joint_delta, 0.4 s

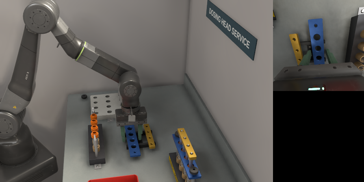R joints 39 33 91 0 56 -95, 380 -345 24, 0 0 -100, -83 56 0, 51. Torso joints 383. Camera -255 -1082 809, 58 64 -51, 73 -68 -2

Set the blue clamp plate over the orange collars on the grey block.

R500500499500502500460
